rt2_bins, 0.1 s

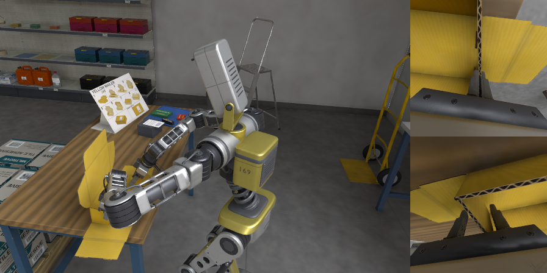R 478 126 841, 51 27 -82, -48 88 0, 50. L 381 370 852, 30 12 -95, -35 94 0, 2. Base. Camera -433 944 1723, 47 -74 -48, -84 -54 3

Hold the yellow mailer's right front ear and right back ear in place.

0 132 131 126 128 127 128 140 128 128 128 128 128 128 255 128 128 128
